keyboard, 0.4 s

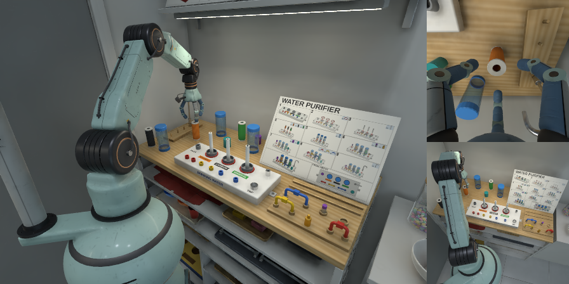R -124 460 1126, 1 100 1, -31 0 95, 73, tips 0 -44 146, 39 22 146, -38 22 147. Base. Camera 591, -3 48 88, 100 5 0

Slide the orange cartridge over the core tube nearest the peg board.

> d1 f23 s1 x15 thumb 0 6 0 index -5 -2 0 middle 6 -3 0
